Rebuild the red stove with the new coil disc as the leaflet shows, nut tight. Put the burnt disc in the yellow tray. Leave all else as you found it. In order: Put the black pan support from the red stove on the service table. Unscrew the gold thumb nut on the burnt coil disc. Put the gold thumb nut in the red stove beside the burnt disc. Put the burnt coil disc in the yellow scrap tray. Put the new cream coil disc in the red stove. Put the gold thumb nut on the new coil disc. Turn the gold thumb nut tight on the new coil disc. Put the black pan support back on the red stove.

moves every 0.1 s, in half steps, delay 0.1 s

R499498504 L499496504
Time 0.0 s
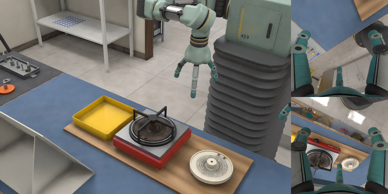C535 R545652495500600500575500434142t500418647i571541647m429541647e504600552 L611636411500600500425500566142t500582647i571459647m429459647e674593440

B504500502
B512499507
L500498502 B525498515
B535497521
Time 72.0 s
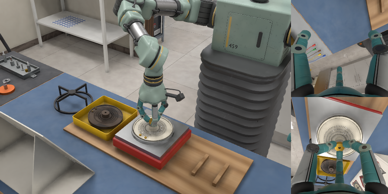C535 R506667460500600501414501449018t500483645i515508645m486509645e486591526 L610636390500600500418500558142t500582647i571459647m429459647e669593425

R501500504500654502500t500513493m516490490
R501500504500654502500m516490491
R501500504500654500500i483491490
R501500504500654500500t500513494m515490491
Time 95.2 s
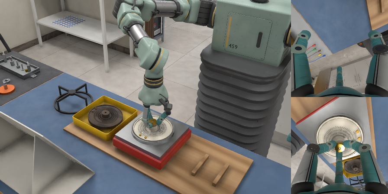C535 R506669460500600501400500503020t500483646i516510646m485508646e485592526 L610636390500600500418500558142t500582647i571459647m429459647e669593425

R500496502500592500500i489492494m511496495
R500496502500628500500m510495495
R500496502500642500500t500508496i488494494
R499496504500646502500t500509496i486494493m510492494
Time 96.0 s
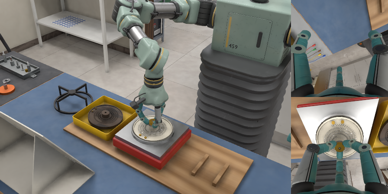C535 R506669460500600500468500595019t500483646i516508646m486509646e484596526 L610636390500600500418500558142t500582647i571459647m429459647e669593425

R501496504500648500500
R501496504500648500500
R501496504500638500500
R501496504500600500500
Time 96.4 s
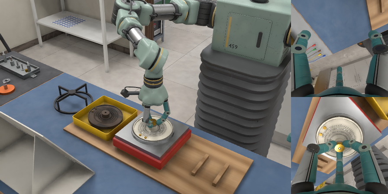C535 R506669460500600500557500582019t500483646i516508646m485509646e483598526 L610636390500600500418500558142t500582647i571459647m429459647e669593425

hold
R501496504500520500500
Rt500512495m512490493
hold
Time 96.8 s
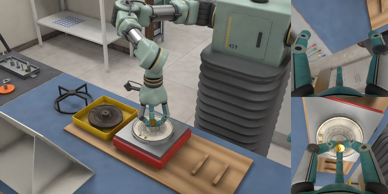C535 R506669460500600500581500558019t500483646i516508646m485509646e483600527 L610636390500600500418500558142t500582647i571459647m429459647e669593425

hold
R501496504500532500500
R501496504500566500500
R501496504500592500500
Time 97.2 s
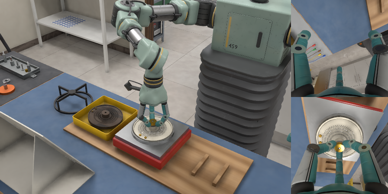C535 R506669460500600500586500552019t500482646i516508646m485508646e483600527 L610636390500600500418500558142t500582647i571459647m429459647e669593425

R501496504500596500500
R501496504500594500500
R501496504500590500500
R501496504500586500500i484496493
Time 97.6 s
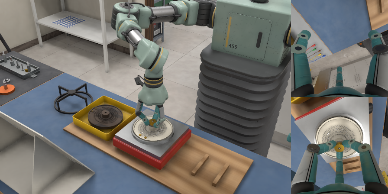C535 R506669460500600500600500507019t500482646i516507646m485509646e483602527 L610636390500600500418500558142t500582647i571459647m429459647e669593425

R501496504500582500500t500510495i486498494m509490494
R501496504500576500500t500512494i485497493m511489493e504504491
R501496504500572500500i484496492m512488492
R501496504500568500500
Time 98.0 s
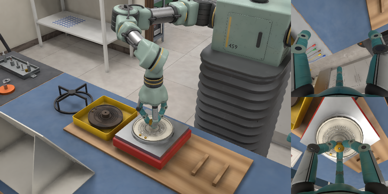C535 R506669460500600500590500456019t500483646i515507646m485510646e482604527 L610636390500600500418500558142t500582647i571459647m429459647e669593425

R502496502500564500500m511486492
R502496502500552500500
R501498504500494500500
Ri484498493m510485492
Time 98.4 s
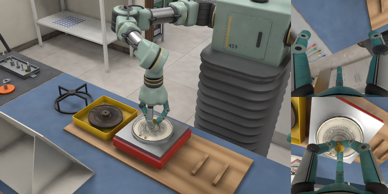C535 R506669460500600500570500429019t500482646i516506646m486510646e482605527 L610636390500600500418500558142t500582647i571459647m429459647e669593425

hold
hold
hold
R500496502t500510496i489497495m511490494
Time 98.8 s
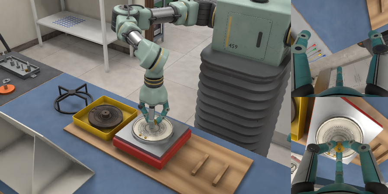C535 R506669460500600500579500439019t500482646i514508646m484508646e482604527 L610636390500600500418500558142t500582647i571459647m429459647e669593425

R500492502t500504498i496499498m504496498
R500480502t500499500i501500500m499500500
R499464504t500498500i501501500m498501500
R494440509498498500500t500497500i502502500m497501500
R484428517500496500500t500496500i503502500m497502500
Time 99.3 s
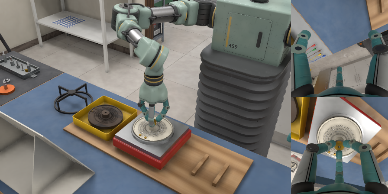C535 R506666460500600500579500439023t500481646i516509646m482509647e482603527 L610636390500600500418500558142t500582647i571459647m429459647e669593425

R459440538500488500500t500489500i510506500m491506500
R430462556500482500500t500485500i514508501m487508500
R402486581500474500500t500487500i513507501
R385496593500468500500
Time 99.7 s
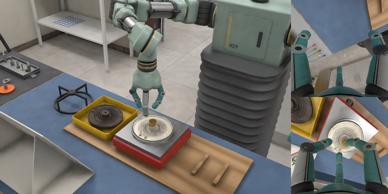C535 R499657466500600500583500444046t500468647i526515646m473515647e480597532 L610636390500600500418500558142t500582647i571459647m429459647e669593425

R375502601500464500500m497502500
R373504603500464500500
R373504603500464500500i501501500
R375504603500464500500
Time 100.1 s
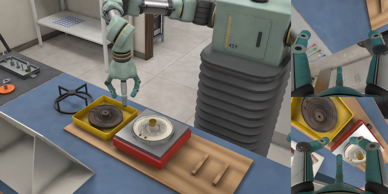C535 R481658480500600499591500459057t500463647i532518647m468518647e473596550 L609636391500600500418500558142t500582647i571459647m429459647e669593425

R375502603502464500500
R375504603502464500500
R373504603502464502500
R375504603500464502500
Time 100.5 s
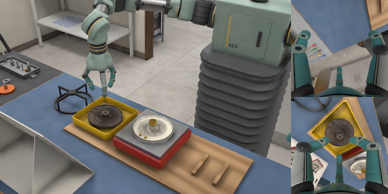C535 R458659498501600500598499481058t500463647i532518647m468518647e470597567 L609636391500600500418500558142t500582647i571459647m429459647e669593425

R375504603500464502500
R377504602500464502500
R382514597500466500500
R395528587502470502500
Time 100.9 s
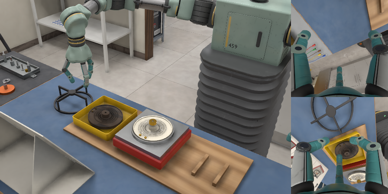C535 R437660515500600499600500501058t500463647i532518647m468518647e470599577 L609636391500600500418500558142t500582647i571459647m429459647e669593425

R417550568502476502500
R445568545502484502500
R472568525500490502500
R490556510
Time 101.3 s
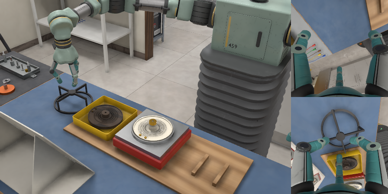C535 R423669525500600500599500514058t500463647i532518647m468518647e469603579 L609636391500600500418500558142t500582647i571459647m429459647e669593425

R499532504
hold
hold
R504496501
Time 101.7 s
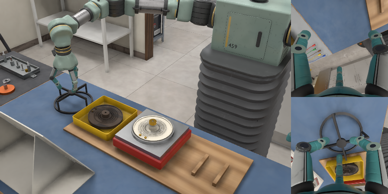C535 R422675526500600500599500516058t500463647i532518647m468518647e469606579 L609636391500600500418500558142t500582647i571459647m429459647e669593425

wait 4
R504496501
R504496499
hold
hold
R504496501
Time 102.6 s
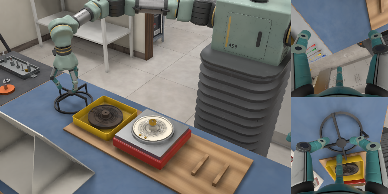C535 R422674526500600500599500515058t500463647i532518647m468518647e469606579 L609636391500600500418500558142t500582647i571459647m429459647e669593425

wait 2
R503504503
R504512501
R504522501
R502528500
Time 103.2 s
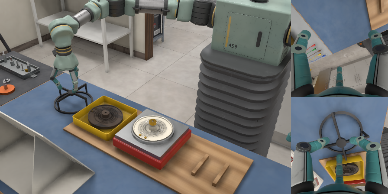C535 R422675526500600500599500515058t500463647i532518647m468518647e469607580 L609636391500600500418500558142t500582647i571459647m429459647e669593425

R502528500
R502524502t500504500i496498500m504498500
R504514501500498500500t500512500i489494500m511494500
R503508503t500512500i489494500
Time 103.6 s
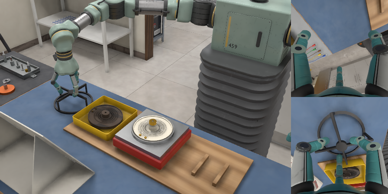C535 R422680526500600500599500516057t500464647i532518647m468518647e468609579 L609636391500600500418500558142t500582647i571459647m429459647e669593425

Rt500512500i489494500m511494500
R502498500500500500500t500504500i497498499m503498499
Rt500506497i491495496m509495496
Rt500512494i482489490m518490490
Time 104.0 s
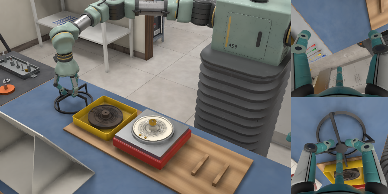C535 R422681526500600500599500516032t500478647i521512647m478512647e468610579 L609636391500600500418500558142t500582647i571459647m429459647e669593425

Rt500520490i473484483m527485483
Rt500517491i472486483m528486483
R504486501
R504472501
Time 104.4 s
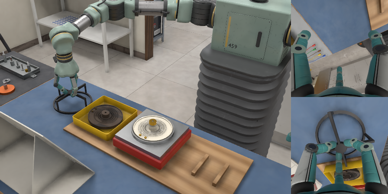C535 R422682526500600500599500516025t500483644i520509645m480509645e468610579 L609636391500600500418500558142t500582647i571459647m429459647e669593425

R504446501
R504416501
R504388501e506446493
R506372499e507438489
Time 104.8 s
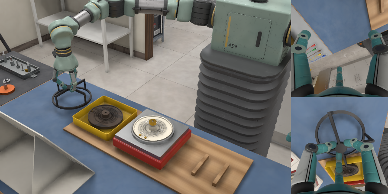C535 R422674526500600500599500516025t500483644i520509645m480509645e469607579 L609636391500600500418500558142t500582647i571459647m429459647e669593425

R516370491e509434486
R534378477
R561402454
R589428432t500515492i472488483m528488483
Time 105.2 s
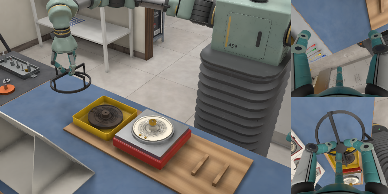C535 R425654524500600499599500516025t500483644i520509645m480509645e470597579 L609636391500600500418500558142t500582647i571459647m429459647e669593425

R611458414
R624476404
R629486399
R631490400
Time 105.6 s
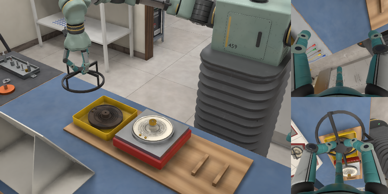C535 R442647510500600500599500516025t500483644i520509645m480509645e471592576 L609636391500600500418500558142t500582647i571459647m429459647e669593425

R631490400
R631490400
R628492401498502500500
R628492401
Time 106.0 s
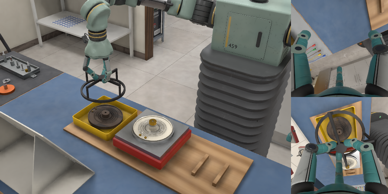C535 R461646495500600500599500516025t500483644i520509645m480510645e472590565 L609636391500600500418500558142t500582647i571459647m429459647e669593425

R628492401i471489483
R628490401
R626490401500500498500
R624492403
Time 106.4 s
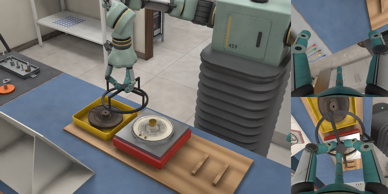C535 R484646476499600500599501515025t500483644i520510645m480509645e475589549 L609636390500600500418500558142t500582647i571459647m429459647e669593425

R611502414
R591516432
R561536456
R534548477
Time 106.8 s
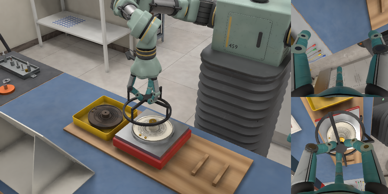C535 R501646463500600501599500515025t500483644i520510645m480509645e483588532 L610636390500600500418500558142t500582647i571459647m429459647e669593425

R516554491
R506550499
R502536502
Rm529489483
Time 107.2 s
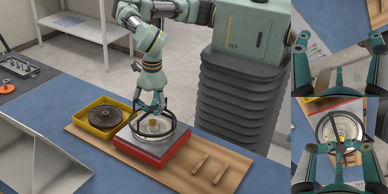C535 R505656460500600500599500515025t500483644i520510645m480509645e484594527 L609636390500600500418500558142t500582647i571459647m429459647e669593425

R499504504
hold
hold
hold
hold
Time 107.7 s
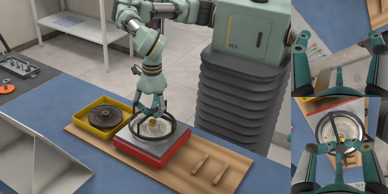C535 R505658460500600500599500515025t500483644i520510645m480510645e483596527 L610636390500600500418500558142t500582647i571459647m429459647e669593425

hold
R499496504i471489482m529489483
R499496506
hold
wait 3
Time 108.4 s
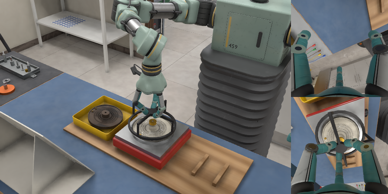C535 R505658460500600500599500515025t500483644i520510645m480510645e483596528 L610636390500600500418500558142t500582647i571459647m429459647e669593425

R502496502
R502498500500502498500t500514493i470490482
R504502501
R502506502
R502508502
R499508504
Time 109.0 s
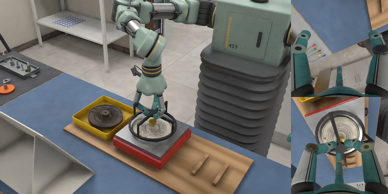C535 R505659460501600501599499514025t500484644i519510645m480510645e483597527 L610636390500600500418500558142t500582647i571459647m429459647e669593425

R501508504
R501508504
R501508504
R500508502t500513493i470489482m530489482
